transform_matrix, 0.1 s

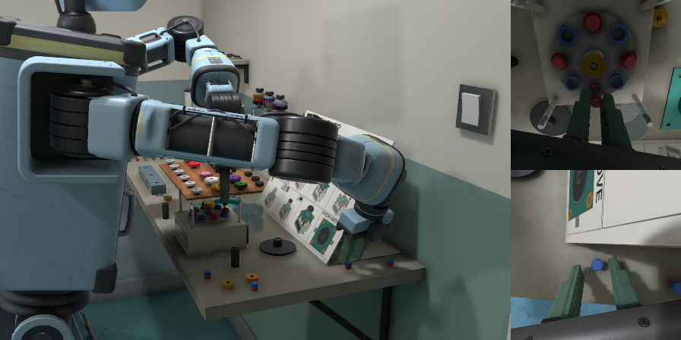R 541 -176 32, -9 32 -94, 96 26 0, 30. L 337 70 113, 0 0 -100, 25 97 0, 13. Base. Camera -45 -1129 529, 34 90 -27, 93 -36 1
right matrix: -0.247 0.965 -0.092 0.541 0.909 0.264 0.323 -0.176 0.336 -0.004 -0.942 0.032; gripper: 0.030
left matrix: -0.968 0.251 0.001 0.337 0.251 0.968 0.002 0.070 -0.001 0.002 -1.000 0.113; gripper: 0.013
base: 0.000 0.000 0.000

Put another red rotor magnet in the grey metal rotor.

right matrix: -0.247 0.965 -0.089 0.542 0.909 0.263 0.323 -0.172 0.335 -0.001 -0.942 0.023
left matrix: -0.968 0.252 0.001 0.338 0.252 0.968 0.004 0.068 0.000 0.004 -1.000 0.102; gripper: 0.010
